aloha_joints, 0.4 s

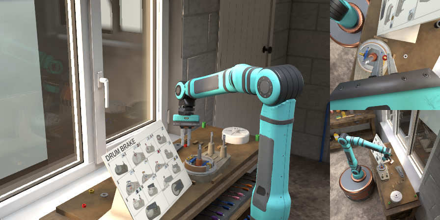R joints 25 -5 115 11 86 31, 502 -161 875, -17 28 -94, 85 53 0, 13. Base. Camera -388 1252 1564, 55 -78 -31, -82 -58 1
[0.437, -0.081, 2.007, 0.183, 1.498, 0.534, 0.12, 0.000, 0.000, 0.000]

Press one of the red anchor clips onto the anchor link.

[0.490, -0.056, 2.071, 0.204, 1.391, 0.588, 0.00, 0.000, 0.000, 0.000]
